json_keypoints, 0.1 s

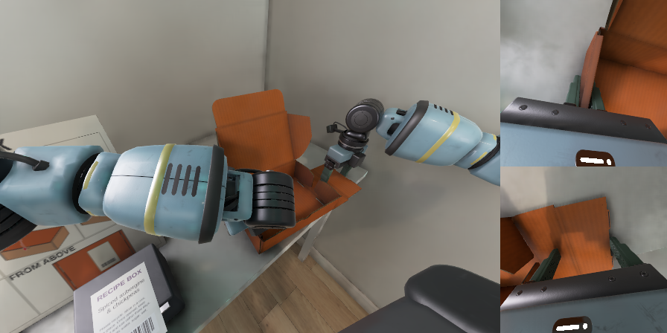R 514 -412 15, 0 5 -100, 18 -98 -5, 92. L 471 -85 19, 50 9 -86, 20 -98 1, 13. Base. Head -19 40. Camera 235 -27 392, 72 -25 -65, -33 -94 0
{"right": {"points": [514.0, -417.5, 134.7, 503.5, -356.6, 17.5, 523.8, -466.7, 12.1]}, "left": {"points": [411.3, -95.7, 122.6, 474.1, -101.5, 19.1, 467.6, -68.7, 18.7]}, "base": [0.0, 0.0, 0.000], "head": [-0.334, 0.706]}

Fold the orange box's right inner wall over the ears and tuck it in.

{"right": {"points": [515.3, -414.0, 144.0, 503.9, -352.1, 27.9, 524.3, -460.3, 20.6]}, "left": {"points": [412.4, -96.6, 105.4, 478.8, -100.3, 4.1, 472.1, -67.5, 4.0]}, "base": [-0.1, 0.0, 0.000]}
